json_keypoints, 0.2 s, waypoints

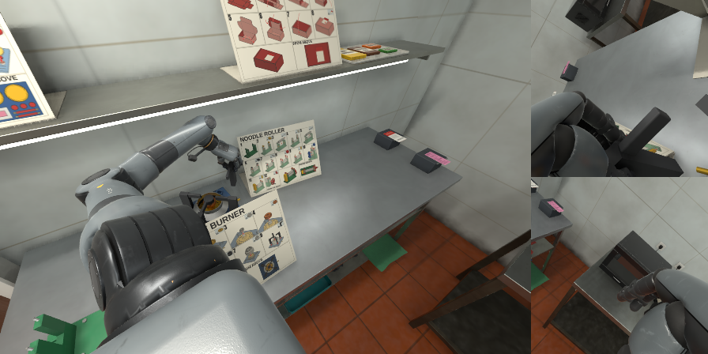R 511 -329 586, 0 0 -100, 100 0 0, 96, tips 17 -13 122, 29 106 123, 6 107 125, -18 107 121. L 364 686 210, 18 21 -96, -76 65 0, 14, tips 16 -29 123, 25 -59 125, 6 -59 124, -13 -42 56. Base. Head 54 43. Camera 99 68 768, 43 60 -68, 81 -58 0
{"right": {"points": [510.9, -329.3, 706.1, 452.9, -329.4, 586.1, 568.9, -329.3, 586.1], "thumb": [16.8, -12.7, 121.9], "index": [29.1, 106.0, 123.5], "middle": [5.6, 107.0, 124.6], "ring": [-18.0, 106.8, 121.1]}, "left": {"points": [343.3, 660.8, 325.7, 351.7, 696.8, 210.3, 377.3, 674.9, 210.2], "thumb": [16.2, -29.2, 123.4], "index": [24.6, -59.3, 125.1], "middle": [5.6, -59.5, 124.5], "ring": [-13.5, -42.1, 56.3]}, "base": [0.0, 0.0, 0.000], "head": [0.951, 0.749]}

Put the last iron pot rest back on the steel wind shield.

{"right": {"points": [510.5, -330.0, 706.1, 452.5, -330.1, 586.1, 568.5, -330.0, 586.1]}, "left": {"points": [309.3, 692.6, 324.1, 321.9, 724.3, 208.6, 337.0, 711.1, 208.4], "thumb": [21.0, -64.2, 107.9], "index": [22.6, -40.2, 116.7], "middle": [5.6, -42.5, 115.5], "ring": [-13.3, -41.7, 57.0]}, "base": [0.0, 0.1, 0.000]}
